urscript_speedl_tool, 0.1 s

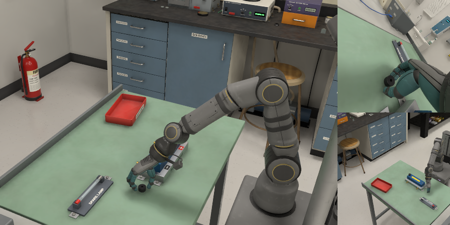R -45 825 941, 0 100 0, -98 0 -21, 31, tips 13 18 104, 17 61 105, 3 61 105. Base. Camera 842, 3 50 86, 100 -5 0

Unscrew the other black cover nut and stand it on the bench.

speedl(in_tool([0.009, -0.002, -0.080, 0.09, -0.01, 0.61]), a=5)
rq_move(156)
set_thumb([0.000, 0.000, 0.000])
set_index([0.000, 0.000, 0.000])
set_middle([0.000, 0.000, 0.000])
set_base([0.000, 0.000, 0.00])
